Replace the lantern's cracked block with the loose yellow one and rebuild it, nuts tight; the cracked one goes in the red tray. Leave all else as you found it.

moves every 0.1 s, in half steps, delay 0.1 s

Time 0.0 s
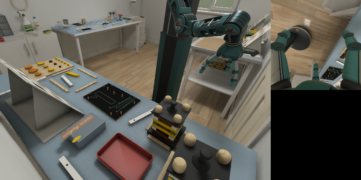C536 R606580397500600500422500437148t500416653i573542653m427542653e567534446

hold
R494490500500510500500t500506500i495497500m505497500
R484478498499528502500t500512500i490494500m510494500
R462468495501544504500t500511500i490494500m510494500
R437460492501552504500t500509500i491495500m509495500
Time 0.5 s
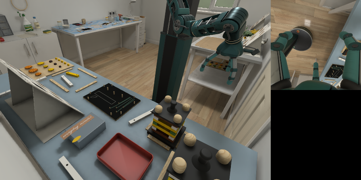C536 R603576397499600500414499449135t500424653i565538653m435538653e566535447

R417460489500556506500t500506500i491495500m509495500
R407464487500560506500t500505500i491495500m509495500
R403468486499560508500t500505500i491495500m509495500
R401468485497558508500t500507500i491495500m509495500
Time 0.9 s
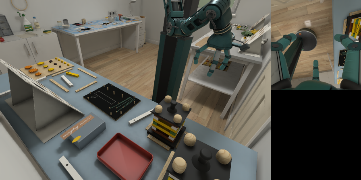C536 R585568394495600501401495490113t500433653i555532653m445532653e558539449

R400468487497558509500t500508500i491495500m509495500
R399470487497558509500t500508500i490494500m510494500
R397470486497556509500t500508500i490494500m510494500
R395472485497554509500t500508500i490494500m510494500
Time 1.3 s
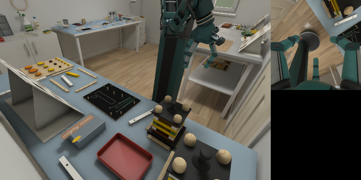C536 R563561391490599502406490534090t500442653i544526653m456526653e549540450

R393472484495550509500t500508500i490494500m510494500
R391472484494544511500t500508500i489494500m511494500
R391472484496536511500t500511500i489494500m511494500
R391474484497532509500t500512500i489494500m511494500
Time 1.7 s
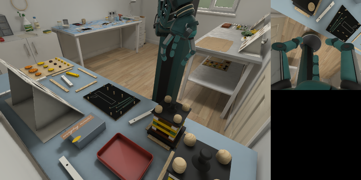C536 R539555388485599503425486565065t500452653i532519653m468519653e540539448

R389474483497524509500t500512500i495497500m505497500
R388476485498512510500t500513499i495497499m505497499
R390480486501502509500i498499499m502499499
R395486485502498507500t500510497i484491494m516491494
